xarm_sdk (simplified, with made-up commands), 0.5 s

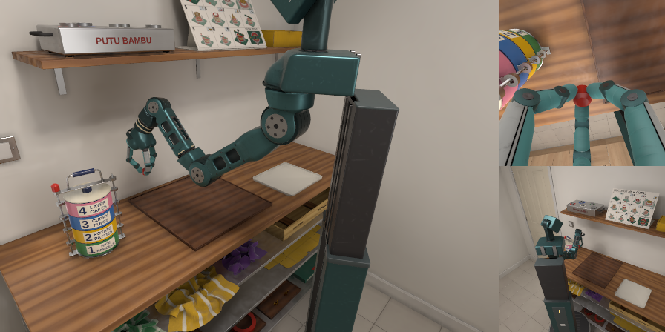R 576 -155 261, -1 0 -100, -98 -21 1, 14, tips 0 -15 151, 14 8 151, -14 8 151. Base. Camera 51 786 760, 14 -90 -42, -99 -17 4
arm.set_servo_cartesian([575.7, -155.5, 260.8, 179.5, 0.0, -77.8])
arm.set_gripper_position(83)
arm.move_thumb(0.0, -14.7, 150.6)
arm.move_index(13.5, 7.8, 151.3)
arm.move_middle(-14.0, 8.1, 151.3)
base.move(0.0, 0.0, 0.0)

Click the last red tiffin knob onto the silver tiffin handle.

arm.set_servo_cartesian([646.6, -80.9, 299.1, 179.9, 0.1, -75.2])
arm.set_gripper_position(194)
arm.move_thumb(0.0, 16.3, 129.1)
arm.move_index(-25.9, -14.8, 113.1)
arm.move_middle(26.0, -13.9, 113.3)
